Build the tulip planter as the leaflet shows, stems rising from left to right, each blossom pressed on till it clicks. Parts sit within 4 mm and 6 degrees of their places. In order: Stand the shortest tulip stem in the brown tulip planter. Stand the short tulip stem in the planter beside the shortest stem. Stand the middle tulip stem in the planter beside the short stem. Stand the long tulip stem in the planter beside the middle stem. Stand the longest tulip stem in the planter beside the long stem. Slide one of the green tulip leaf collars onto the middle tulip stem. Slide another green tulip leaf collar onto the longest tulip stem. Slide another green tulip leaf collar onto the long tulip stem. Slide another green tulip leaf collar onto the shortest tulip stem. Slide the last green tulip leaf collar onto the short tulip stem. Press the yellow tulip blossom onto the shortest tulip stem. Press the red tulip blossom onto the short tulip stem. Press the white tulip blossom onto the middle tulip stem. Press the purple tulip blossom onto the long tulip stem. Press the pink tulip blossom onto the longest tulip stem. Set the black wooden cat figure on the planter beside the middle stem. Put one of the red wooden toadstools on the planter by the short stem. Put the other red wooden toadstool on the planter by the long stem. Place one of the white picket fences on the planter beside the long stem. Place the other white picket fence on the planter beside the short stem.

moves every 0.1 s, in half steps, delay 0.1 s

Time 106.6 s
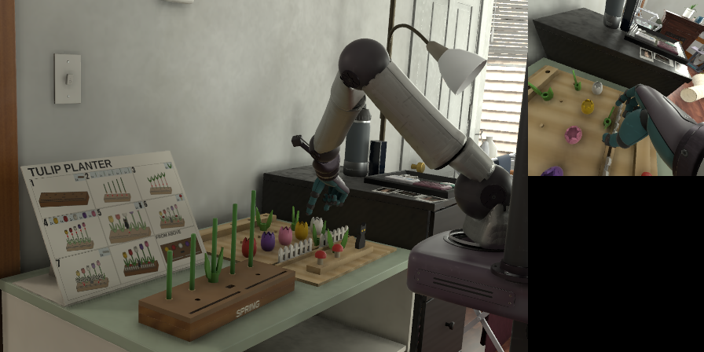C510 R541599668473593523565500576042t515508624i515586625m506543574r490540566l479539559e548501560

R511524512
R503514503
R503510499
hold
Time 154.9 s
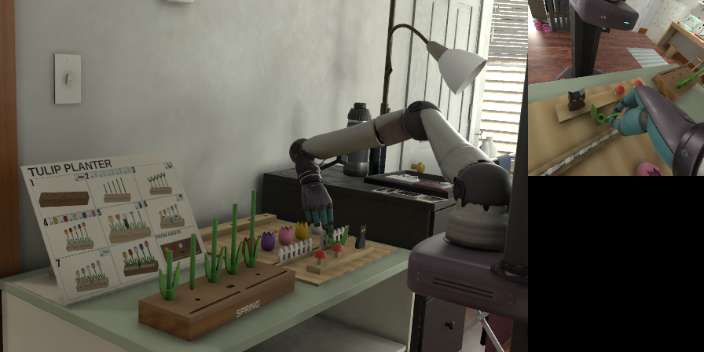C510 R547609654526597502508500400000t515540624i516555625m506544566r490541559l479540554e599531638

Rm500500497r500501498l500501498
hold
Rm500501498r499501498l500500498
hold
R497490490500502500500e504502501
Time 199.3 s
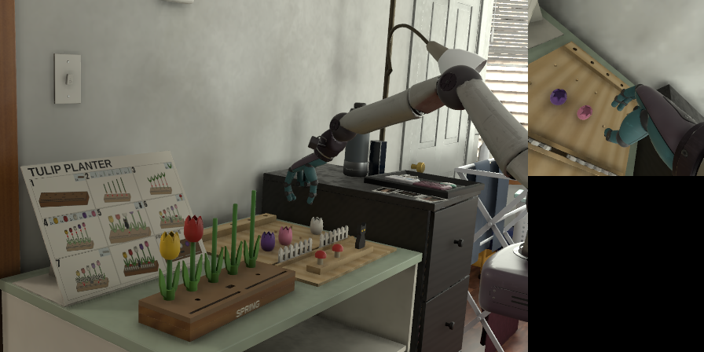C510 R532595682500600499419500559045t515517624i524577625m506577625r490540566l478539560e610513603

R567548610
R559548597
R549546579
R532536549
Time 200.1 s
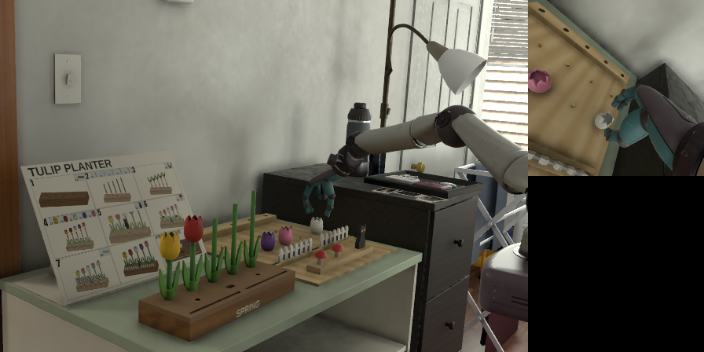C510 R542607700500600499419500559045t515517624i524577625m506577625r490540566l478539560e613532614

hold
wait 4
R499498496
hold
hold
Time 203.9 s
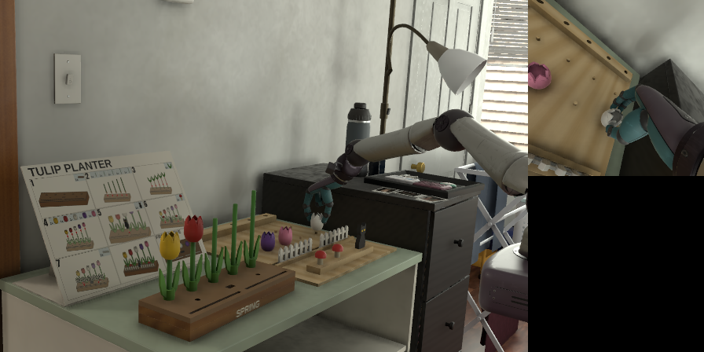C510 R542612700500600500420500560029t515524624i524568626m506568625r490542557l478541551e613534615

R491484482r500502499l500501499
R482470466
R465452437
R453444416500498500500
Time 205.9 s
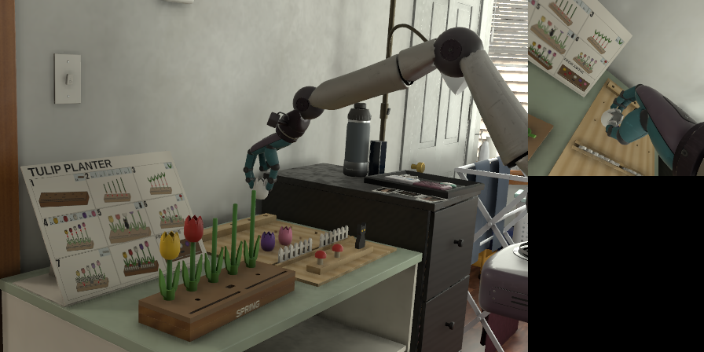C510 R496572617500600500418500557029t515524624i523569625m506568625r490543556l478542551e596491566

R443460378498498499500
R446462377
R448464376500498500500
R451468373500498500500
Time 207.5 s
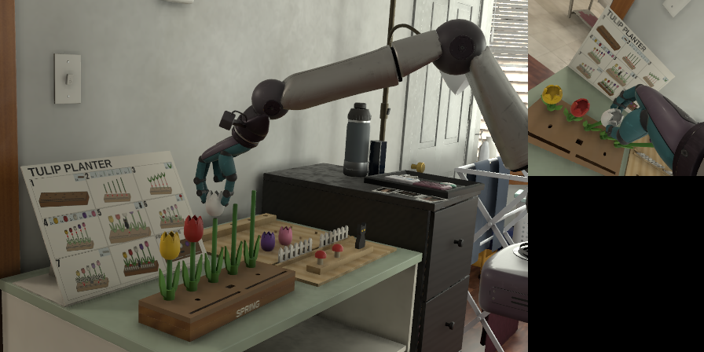C510 R478570559500600500416500554029t515524624i523569625m506568625r490543556l478542551e587490538

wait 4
R504498501
hold
R505498504
hold
R504498501
hold
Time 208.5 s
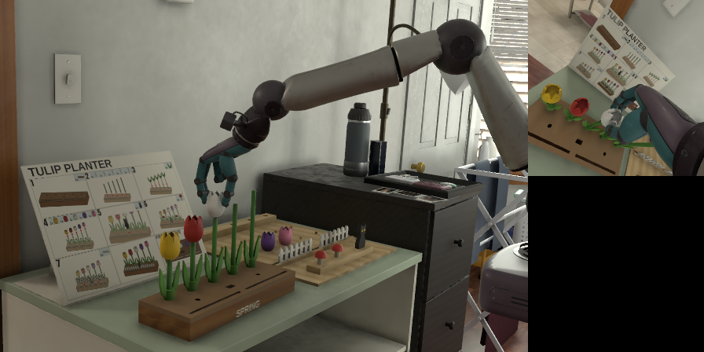C510 R478570559500600500416500554029t515524624i523569625m506568625r490543556l478542551e587490538

hold
R503498499501500498500
R503500499501498496500
R503502497
hold
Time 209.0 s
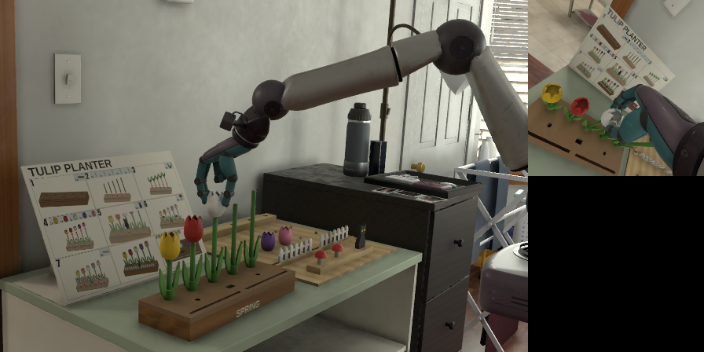C510 R478570559501600500416501554029t515524624i523569625m506568625r490543556l478542551e587490538

R503504499
R502508501
R502512501
R504512501
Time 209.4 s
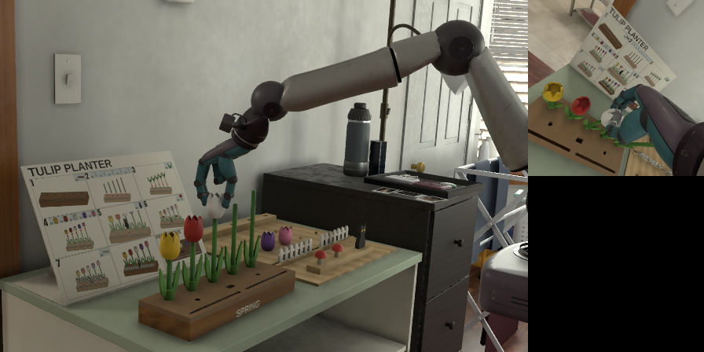C510 R478572559501600500415501553029t515524624i523569625m506568625r490543556l478542551e586491538

R504512499502500501500
R504512499
R503512499
R502508501t501523493i499488497m500489495
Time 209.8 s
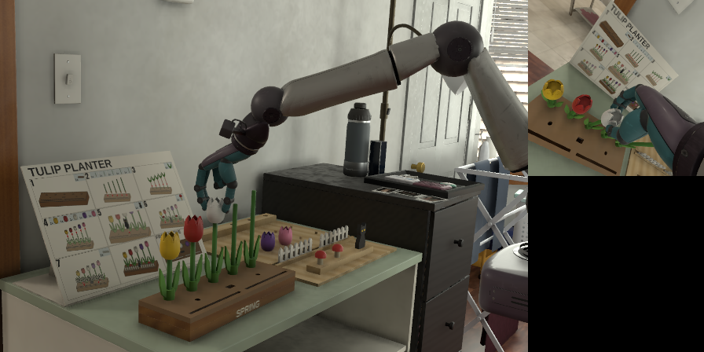C510 R479574559501600501416501554029t515524624i523569625m506568625r490543556l478542551e586491537

hold
hold
R504508501
R502516501
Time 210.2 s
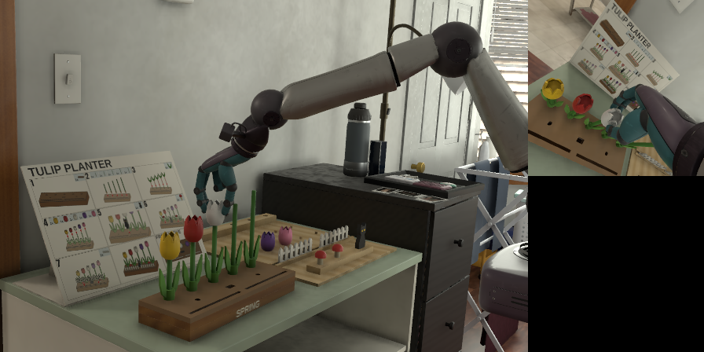C510 R478575559501600501415500553029t515524624i524569625m506568625r490543556l478542551e586491537

R504522501t502527491i498485496m499487495
R504524499t502530489i498484495m499485494
Rt503533488i498482495m499484494
R504522499
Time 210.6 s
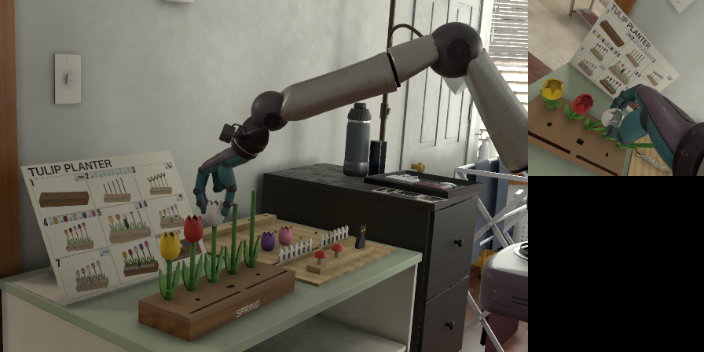C510 R478576559500600501415500553029t514524624i524568625m506568624r490543556l478542551e585492537

hold
Rt504533488
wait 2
R506508500
R506498500t503526492i498486496m500488496
R506496502t501509498i499495499m500496499
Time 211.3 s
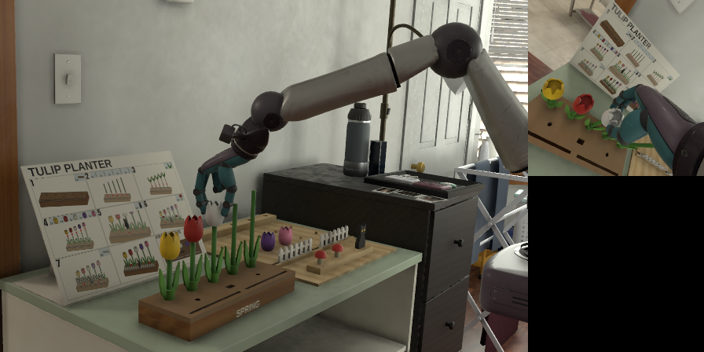C510 R478575559501600501415500553029t514524624i524568625m506568625r490543556l478542551e585492537

Rt500499500i500501500m500501500
R504498501t500497500i500503500m500503500
Rt500496500i500505500m500505500
Rt500495500i500507500m500507500r500498503l500498503
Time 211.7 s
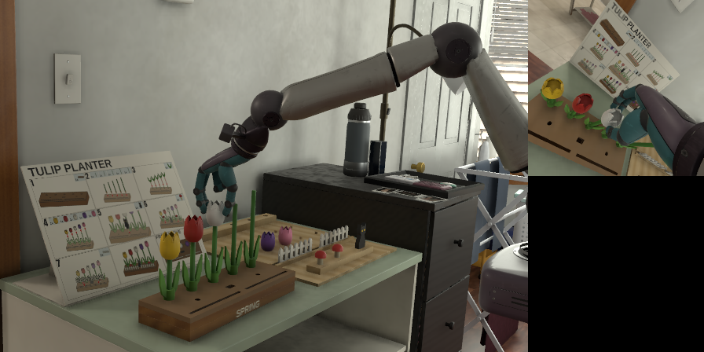C510 R478575559501600501415501553037t514520624i524573625m506572625r490543556l478542551e585492537

Rt501496500i500505500m500504500r500496505l501497504
Rt501498500i500502500r500499505l500499504
R504494501r500499503l500499502
R507482511r500500502l500500502
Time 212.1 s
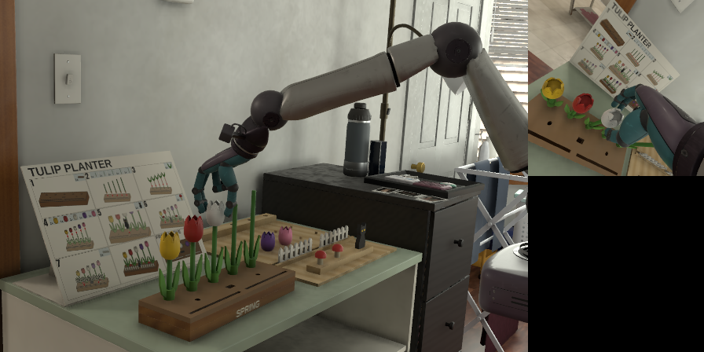C510 R478575559501600501415500553044t515517624i524576625m506575625r490541561l478540555e586492537

R512466527t500499501i500501500m500502501r500500502
R523452557r500500502l501500502
R532446585r500500502
R539448607r500500502l500500502
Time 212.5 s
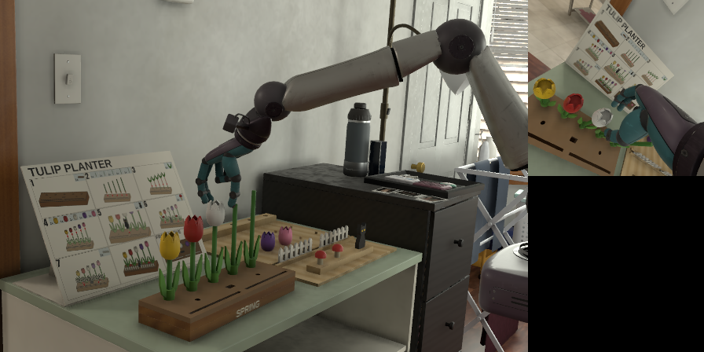C510 R482568569501600501415500553046t515516625i524577625m506577626r490540564l479539557e589489541

R542454616r500500502l500500502
R544466623r500500502
R545480626
R542498627500502500500
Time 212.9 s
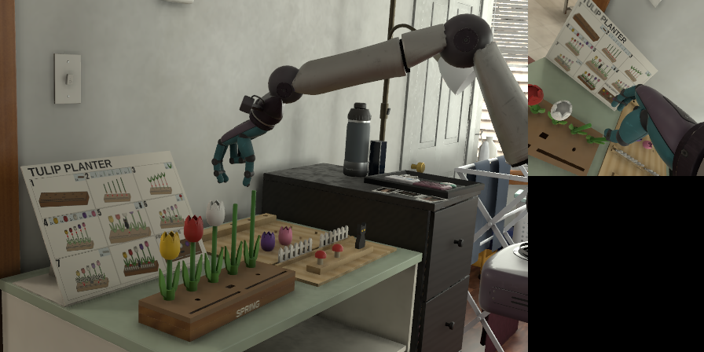C510 R488563587501600501415501553046t515516625i524577625m506577626r490540566l478539559e594487550

R541516625
R541536620499504502500
R537552617499504502500
R537566613
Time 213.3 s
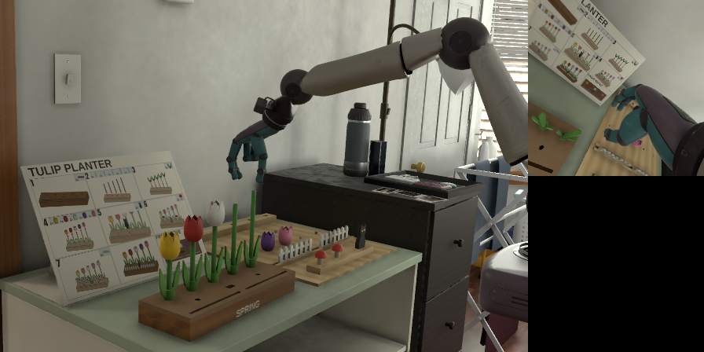C510 R494568608501600501416500555046t515516625i524577625m506577626r490540566l478539559e595488560

R534574609500504500500
R533578607499504502500
R531578604499504502500
R534578603499504502500
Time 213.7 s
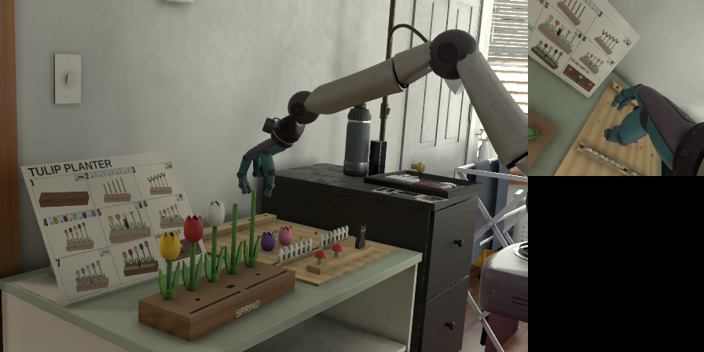C510 R500582628501600500418500557046t515516625i524577625m506577626r490540566l478539559e594494571

R534580603499504502500
R534580603501504503500
R531580598502506501500
R527576581
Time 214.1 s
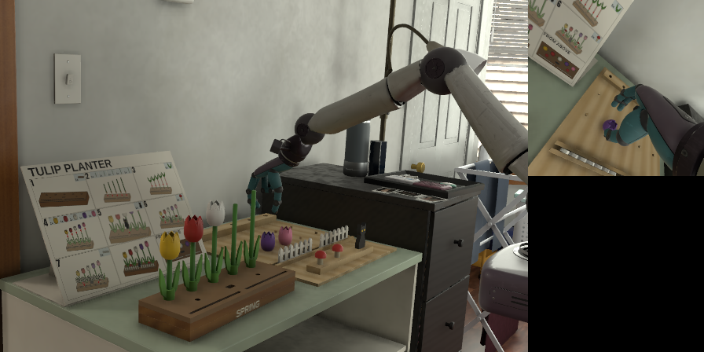C510 R505596645500600500419500559046t515516625i524577625m506577626r490540566l478539559e593503583

R521570560
R515554537
R507538517499500502500
R503522503
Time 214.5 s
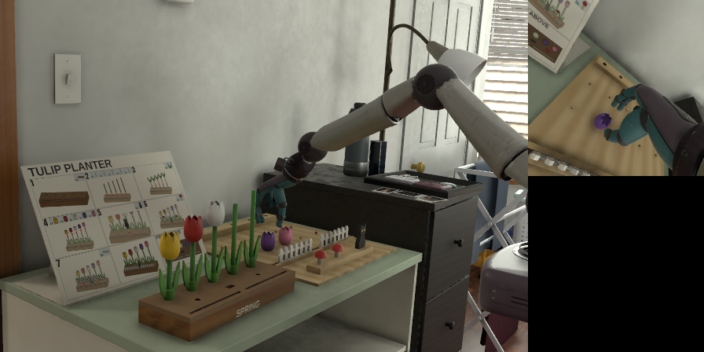C510 R507605652500600500420500559046t515516625i524577625m506577626r490540566l478539559e592510590

R501512498
R501506498
hold
hold
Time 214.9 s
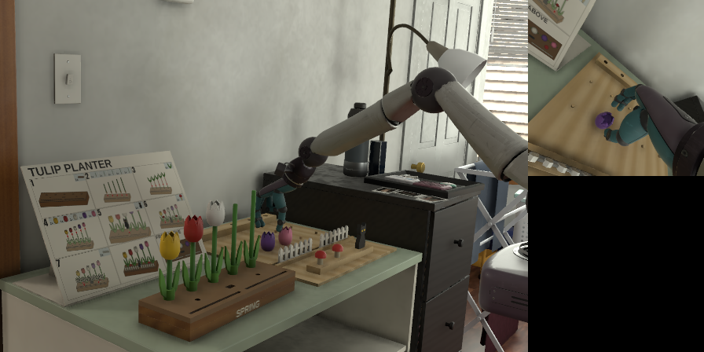C510 R507606651500600500420500559046t515516625i524577625m506577626r490540566l478539559e592511590

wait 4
R501498498
hold
hold
R503516499
R501534498
R501548498
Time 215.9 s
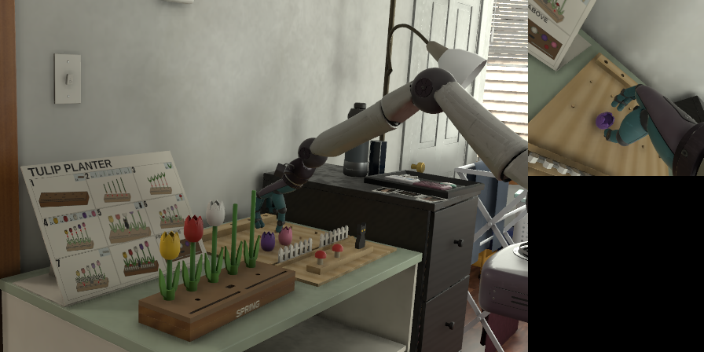C510 R506610651500600500419500559046t515516625i524577625m506577626r490540566l478539559e592512591

R500546500
R502532501
hold
hold
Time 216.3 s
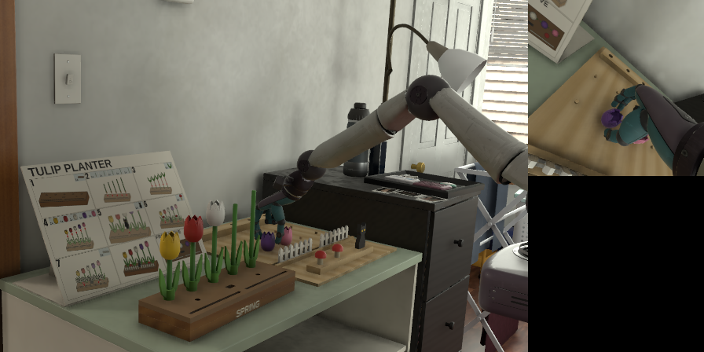C510 R506615651500600500419500559046t515516625i524577625m506577626r490540566l478539559e590516592

R503500499t500506500i500495500m500494500
hold
Rt500506500i500495500m500494500
Rt500505500i500495500m501494500
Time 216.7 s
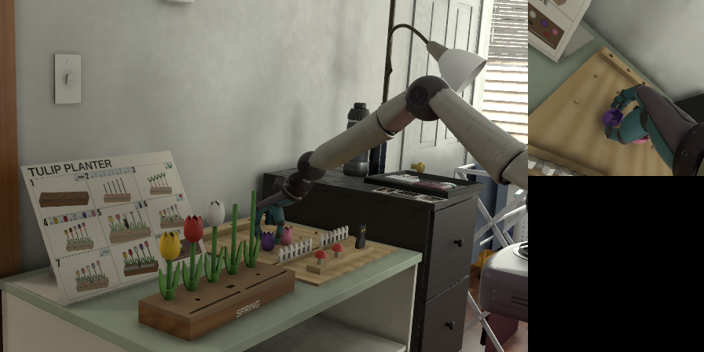C510 R506615651500600500420500559034t515522625i524572625m506571626r490540566l478539559e590516592

Rt500505500i500495500m501494500
Rt500501499i500497500m500499499
Rt501514496i499495498m499494497r500500499
Rt502527492i498489497m499488495r500500497l501500498
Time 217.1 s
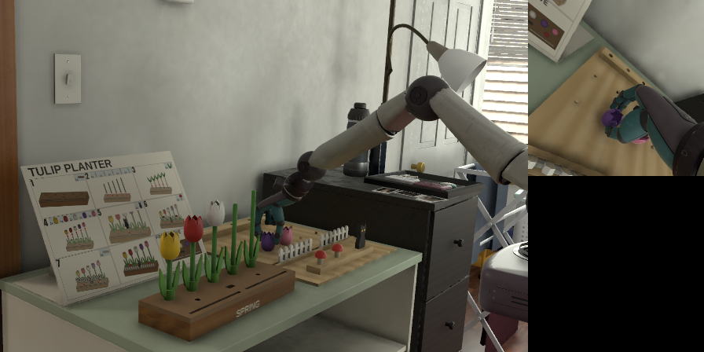C510 R506615651500600500420500559032t515523624i524569625m506569625r490540566l478539559e590516592

Rt504536487i498484495m499483493
R502492501r500500497l501501497
R502486501i498483495r500500497
R502480501l500500498
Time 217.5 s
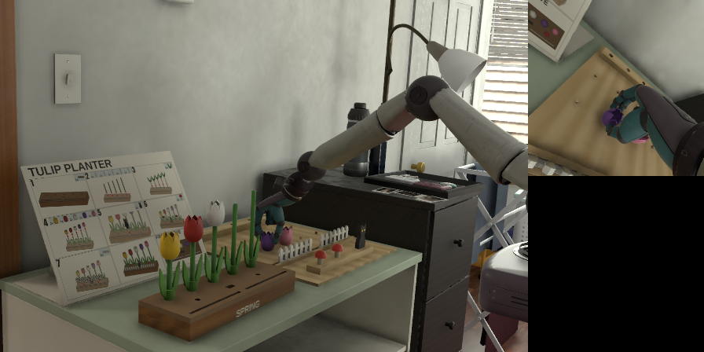C510 R506614651500600500420500559029t515525624i524570625m505569625r490541562l479540556e590515592

R501478498r500500497l500500498
R501482498
Rt503533487r500501497l500501498
hold
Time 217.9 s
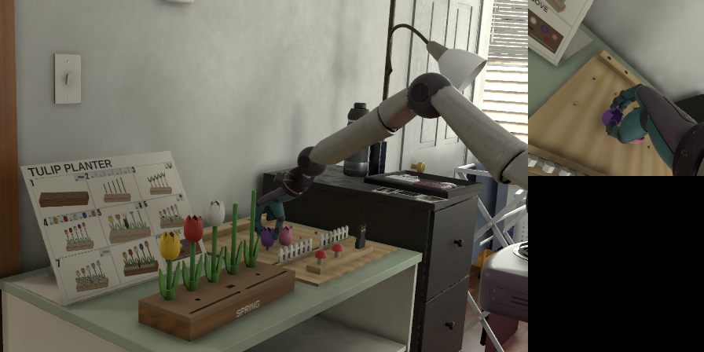C510 R506612651500600500420500559029t515526624i524570625m505569625r490541559l479541554e591514591

Rr500501498l500501498
hold
Rr499501498l500501498
R500490494
R497474484
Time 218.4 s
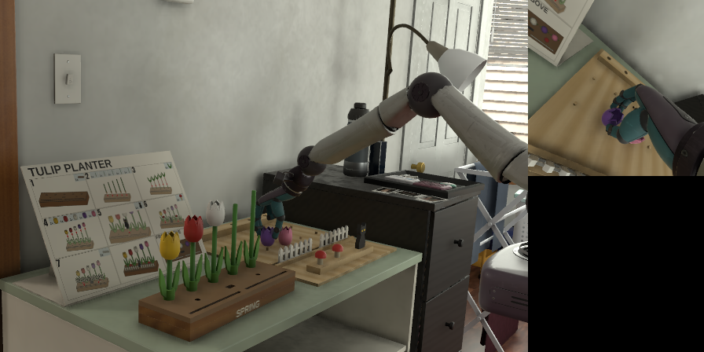C510 R506612651500600500420500559029t515526624i524570625m505569625r490542556l478542551e591514591

R489452464
R481430445
R473414425
R469410413500498500500
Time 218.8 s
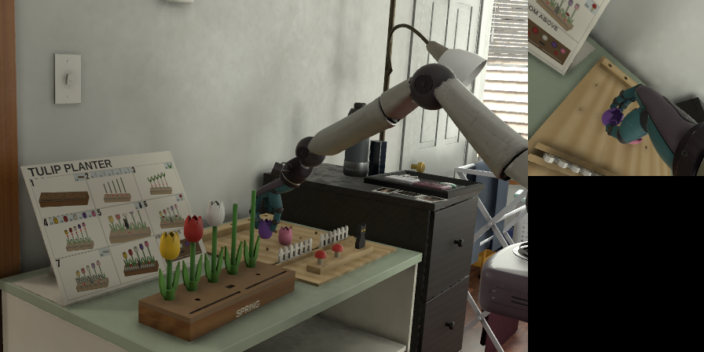C510 R503602643500600500420500559029t515526624i524570625m505569625r490542556l478542551e590507584

R467410408
R467412406500498500500
R469414402500498500500
R467416400500496500500
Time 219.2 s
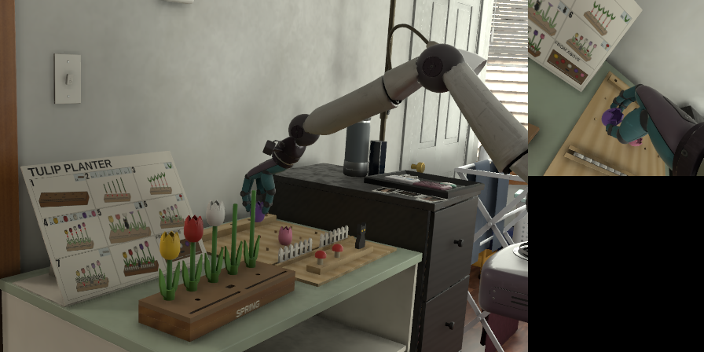C510 R497587628499600500419499558029t515526624i524570625m505569625r490542556l478542551e590498572

R468418398t502532488r500501500
R469422396498496499500
R469424394497496501500
R470428392497496501500
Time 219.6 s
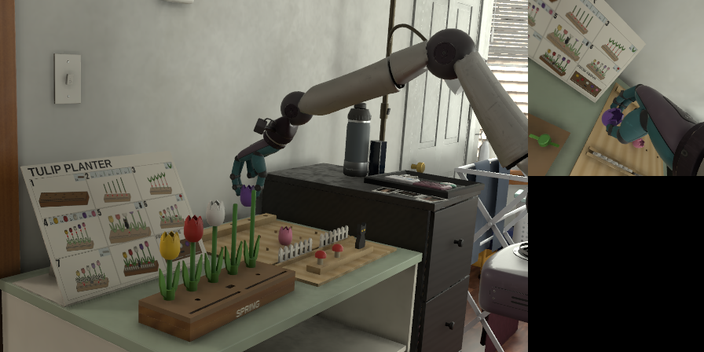C510 R491572608499600499417500556029t515526624i524570625m505569625r490543556l478542551e592491561

R471432388499494502500
R475436385
R484444382500494500500e515478452
R494458377
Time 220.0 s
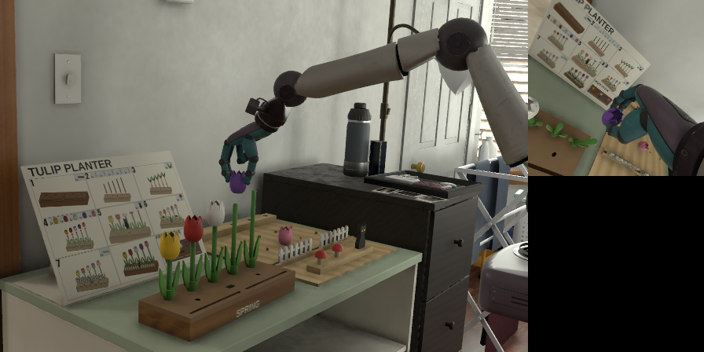C510 R487562588499600499416499554029t515526624i524570625m505569625r490543556l478542551e593487551

R505478387497496501500
R510500406
R511518438
R507524467
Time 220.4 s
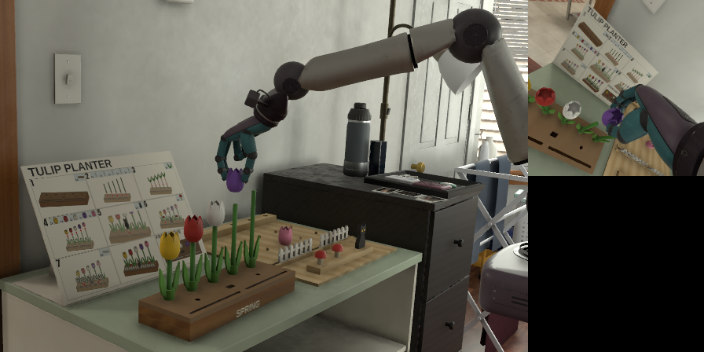C510 R487562574498600499415499553029t515526624i524570625m505569625r490543556l478542551e597484544

R506522489
R503514497
R504508501
hold
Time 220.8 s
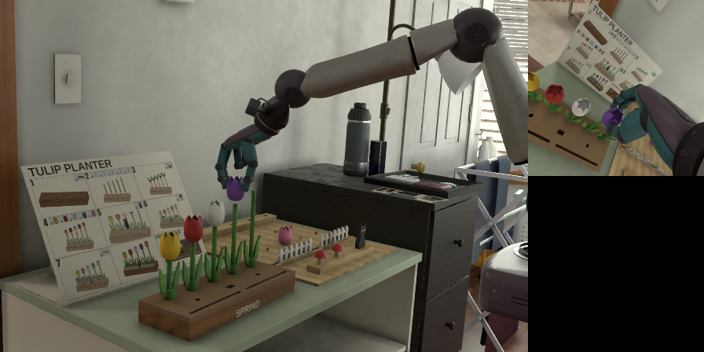C510 R488565572498600498415499553029t515526624i524570625m505569625r490543556l478542551e596484544

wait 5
R504498501
hold
hold
R504500501i497482495m501483494
R504502501
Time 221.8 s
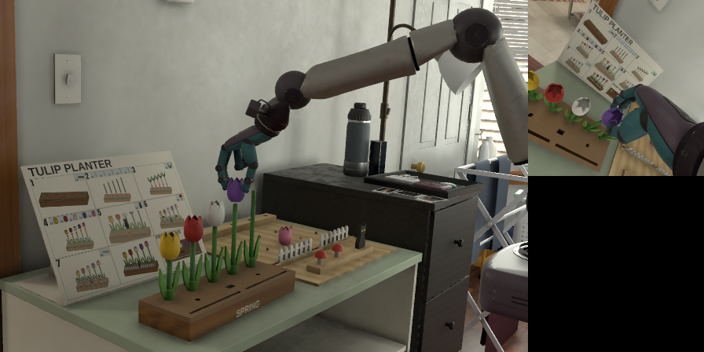C510 R488566573498600498415499553029t515526624i524570625m506569625r490543556l478542551e596484544

hold
R504502501
R504504501502500501500
R504508501
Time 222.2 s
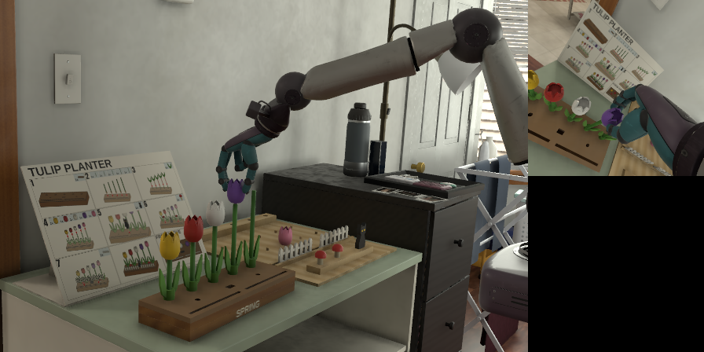C510 R488566573498600499415499553029t515526624i524570625m507569626r490543556l478542551e596485544

R503510499
R502512501
R502512501
R504512501
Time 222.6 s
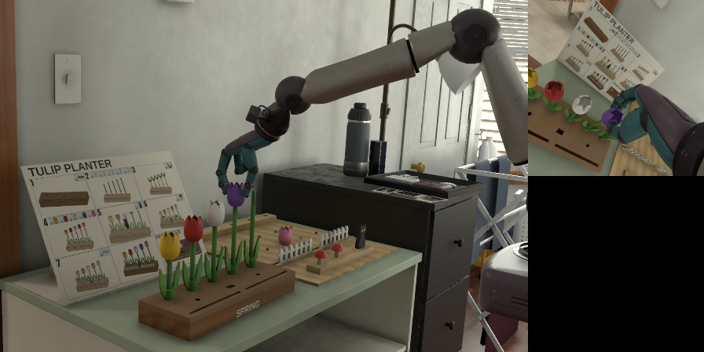C510 R488569573498600499415499553029t515526624i524570625m507569626r490543556l478542551e595485543

R504512499
hold
hold
R502500501
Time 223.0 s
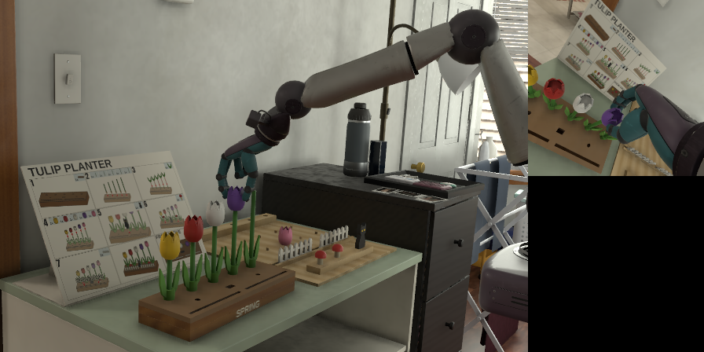C510 R488570573498600499415499553029t515526624i524570625m507569626r490543556l478542551e595485543

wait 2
R502508501t503533487i498481494
R504516501
R504522501
R504524499
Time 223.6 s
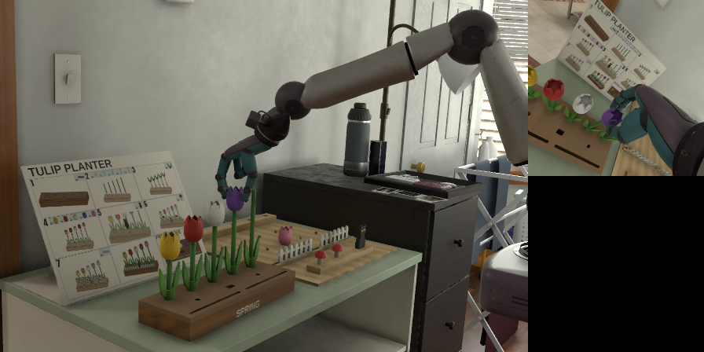C510 R488570573497600499415498553029t515525624i525569625m507569625r490543556l478542551e594485543

R504524499
Rt504535487i497483495m498482493
hold
hold
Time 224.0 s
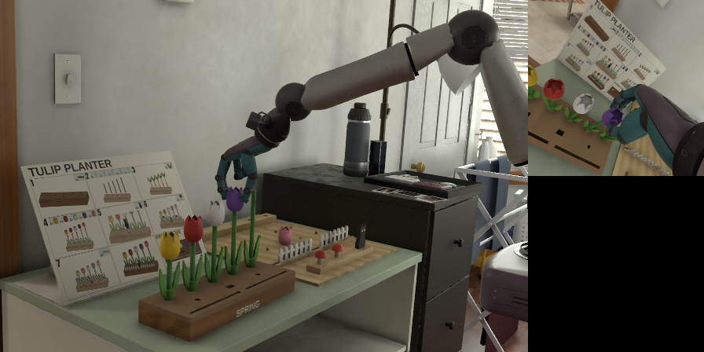C510 R488571573497600499415498553029t514525624i524569625m506569625r490543556l478542551e594486543

R504508499
R504498499t503527491i498487496m500487495
R504496501t501509498i499496499m500495499
Rt500499500i500501500m500501500
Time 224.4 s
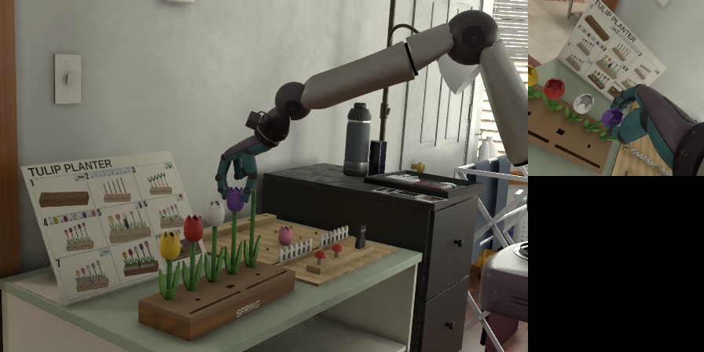C510 R488570573498600499415499553030t514524624i524570625m506569625r490543556l478542551e594486543

Rt500497500i500503500m500503500
Rt500496500i500505500m500505500
Rt500493500i500508500m500507500r500498504l500498503
Rt501495500i500504500m500504500r500499504l500499504
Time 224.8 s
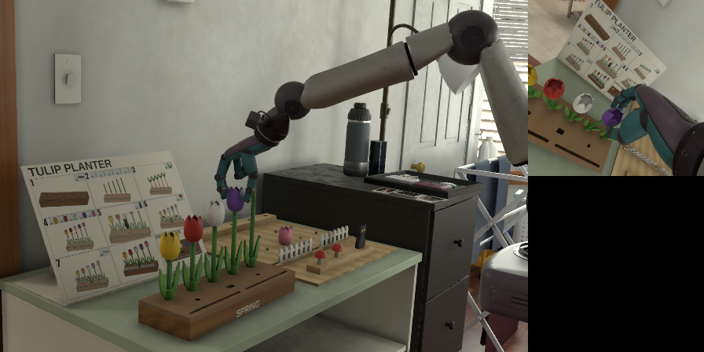C510 R488570573498600499415499553043t514518624i524577625m506576626r490541558l478541552e594485543

Ri500501500r500498507l501498505
R504494501t501500500i500498500l501499502
R509482510m500499500r500500503l501498503
R517468525t500499500i500501500m500501500r500500502l501499503
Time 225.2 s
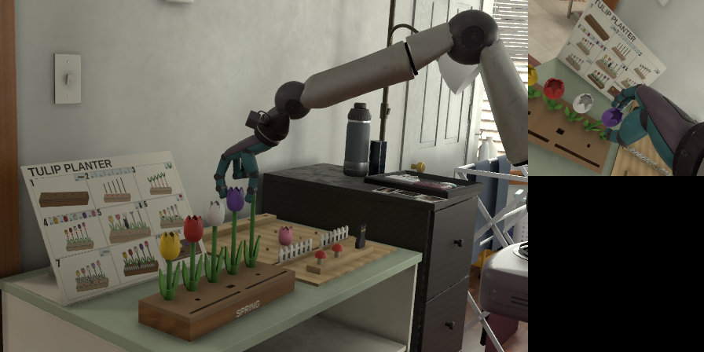C510 R488569573498600499415499553044t515517624i524576625m506576625r490540564l479539557e595485543

R532458554500502500500r500500502
R548460580r500500502
R555476602500504500500l500500501
R553496614500504500500
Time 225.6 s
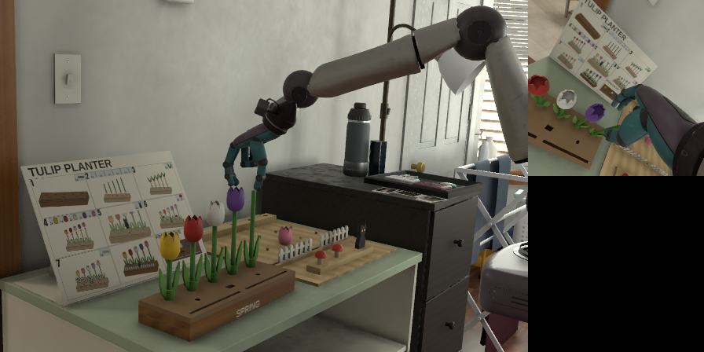C510 R494564585498600499416499554046t515516624i524577625m506577626r490540566l479539559e600483548

R547516620501504498500
R542532621501504498500
R538542621501506498500
R535550618500506500500
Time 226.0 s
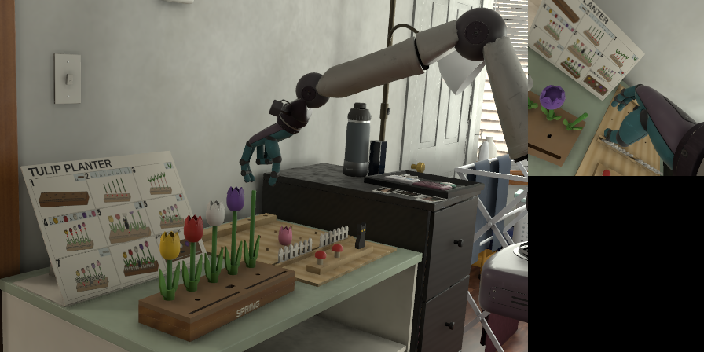C510 R502569607500600500417500556046t515516624i524577625m506577626r490541566l479539559e601484557

R535552618500506500500
R533554618
R534556616502504501500
R534558616502504501500
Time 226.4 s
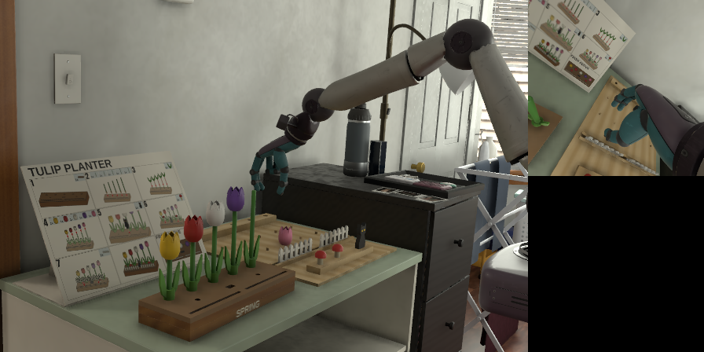C510 R507577625500600500419500558046t515516624i524577625m506577626r490541566l479539559e600489568

R534558614
R534560614
R532560613500502500500
R533562611
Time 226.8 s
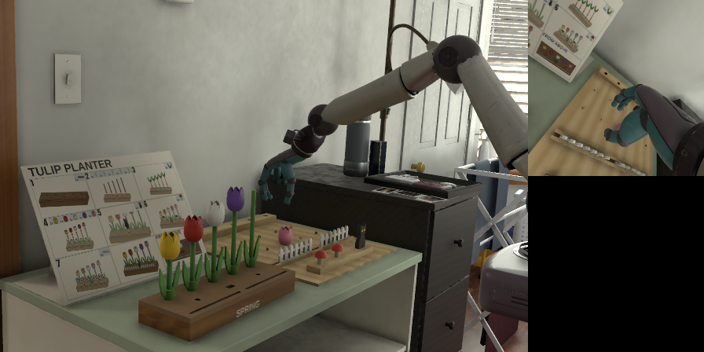C510 R512589646500600500419500559046t515516624i524577625m506577626r490541566l479539559e599497581

R533564611
R533564607
R529562593
R522556569
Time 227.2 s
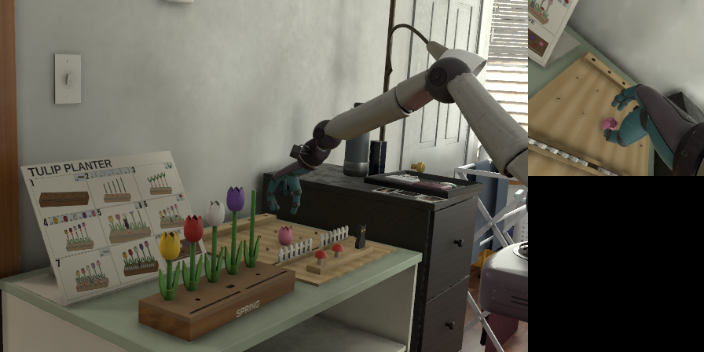C510 R517600664500600500420500560046t515516624i524577625m506577626r490541566l479539559e600509594

R515544541
R508532520
R502520505
R500514500
